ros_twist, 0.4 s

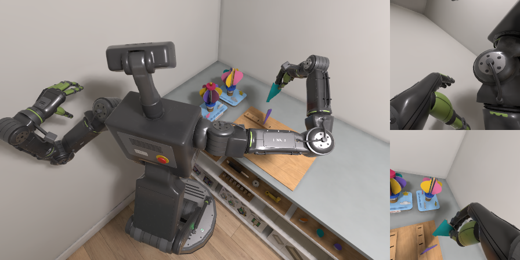R 484 -400 253, -2 17 -99, 93 37 5, 1, tips 15 38 124, 24 54 126, 7 54 125, -10 41 63, -21 39 58. L 9 342 374, 69 14 -71, -73 17 -66, 96, tips 15 12 123, 21 -106 124, 4 -106 125, -13 -107 122, -28 -104 102. Base. Camera -345 -292 879, 57 23 -79, 33 -94 -4

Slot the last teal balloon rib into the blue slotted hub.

right_twist: {linear: {x: 0.085, y: 0.135, z: -0.003}, angular: {x: -0.02, y: -0.03, z: -0.69}}
right_gripper: {position: 0.000}
right_thumb: {thumb_x: 0.000, thumb_y: 0.000, thumb_z: 0.000}
right_index: {index_x: 0.000, index_y: 0.000, index_z: 0.000}
right_middle: {middle_x: 0.000, middle_y: 0.000, middle_z: 0.000}
right_ring: {ring_x: 0.000, ring_y: 0.000, ring_z: 0.000}
right_little: {little_x: 0.000, little_y: 0.000, little_z: 0.000}
left_twist: {linear: {x: 0.001, y: 0.001, z: 0.000}, angular: {x: 0.00, y: 0.00, z: 0.00}}
left_gripper: {position: 0.096}
left_thumb: {thumb_x: 0.000, thumb_y: 0.000, thumb_z: 0.000}
left_index: {index_x: 0.000, index_y: 0.000, index_z: 0.000}
left_middle: {middle_x: 0.000, middle_y: 0.000, middle_z: 0.000}
left_ring: {ring_x: 0.000, ring_y: 0.000, ring_z: 0.000}
left_little: {little_x: 0.000, little_y: 0.000, little_z: 0.000}
cmd_vel: {linear: {x: 0.000, y: 0.000}, angular: {z: 0.000}}
